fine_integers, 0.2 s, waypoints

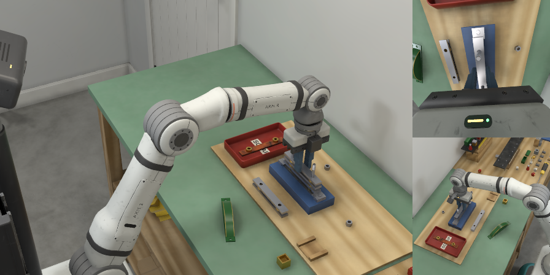R 634 17 90, 0 0 -100, 100 1 0, 19. Base. Camera -149 -980 1154, 36 70 -62, 89 -46 -1
63423,1666,9017,-22075,-22293,22,1920,0,0,0

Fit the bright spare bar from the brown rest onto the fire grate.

63472,1691,8907,-22079,-22302,8,3420,-4,4,-2
